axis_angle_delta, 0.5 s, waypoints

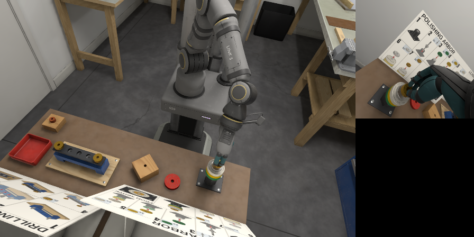R 453 183 152, -1 -1 -100, 99 -16 0, 6, tips 13 31 104, 20 50 105, 5 49 105. Base. Camera 826 100 740, -63 -11 -77, -27 96 9

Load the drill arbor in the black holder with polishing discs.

position: 0.1 -0.2 0.0; rotation: 0.01 0.00 1.00 43.2; gripper: 1.0; thumb: 0.0 -0.2 0.1; index: 0.0 0.1 0.0; middle: 0.0 0.1 0.1
